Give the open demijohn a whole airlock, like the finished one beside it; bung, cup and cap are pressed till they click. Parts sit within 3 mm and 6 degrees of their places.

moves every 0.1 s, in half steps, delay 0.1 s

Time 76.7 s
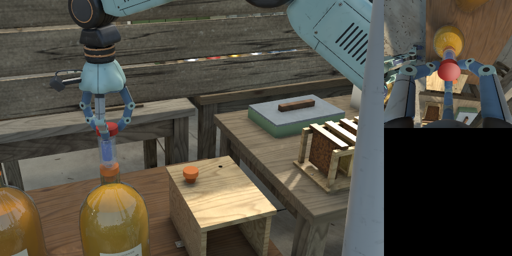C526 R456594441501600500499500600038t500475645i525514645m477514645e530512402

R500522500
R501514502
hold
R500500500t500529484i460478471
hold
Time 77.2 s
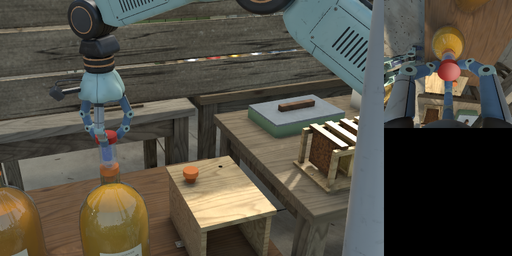C526 R455598441500600500499500600038t500475645i525514645m477514645e529513402

R500502500
R500510500
R500520500
R500530500
R500538500
R500536500t500530483i462478473m538477472
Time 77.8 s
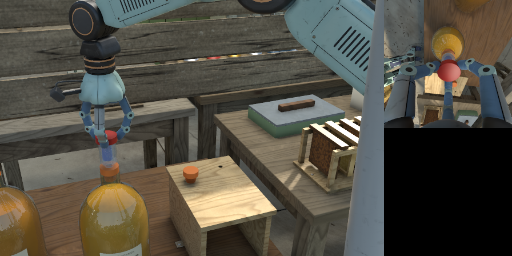C526 R455599441499600500499500600038t500475645i524514645m477514645e529513402

hold
hold
R500522500
R500512500
R498504501
R500496500
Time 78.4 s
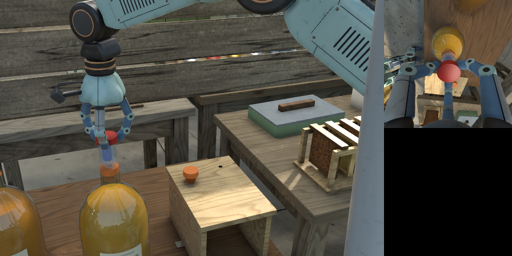C526 R455600441499600500499500600038t500475645i524514645m477514645e529513402

R500496500
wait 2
Rt500516493i479488490m522487489
R500500500t500500499i499500500m501500500
Rt500498500i501501500m499501500
R500500500t500497500i503502500m497502500
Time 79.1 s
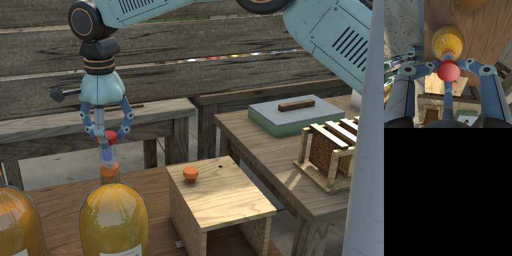C526 R455599441500600500499500600041t500473645i526515645m476515646e529513402

R500484500t500490501i509505500m491505500
R502466499t500474501i522513501m477513500
R507456500497500507500t500478501i517510501m481510500
R515456502493500511500m488506500
R529464506485500518500t500497500
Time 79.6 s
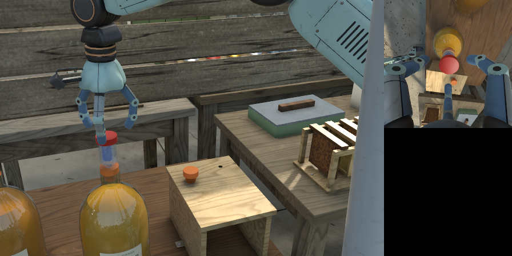C526 R456592441497600498499502600086t500449646i544525647m456526646e531510402

R535472507480500526500
R540476509480500528500
R542476508481500530500
R539476507481500530500
R539478507480500528500
